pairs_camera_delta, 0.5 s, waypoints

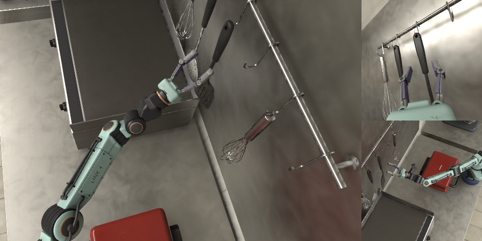R 42 -124 647, 75 -64 -18, 60 76 -25, 46. Camera 1027, 13 -40 -91

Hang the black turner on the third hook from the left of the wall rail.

position x=-48 y=+46 z=-14 rotation rx=-3.6 ry=-8.1 rz=-7.2
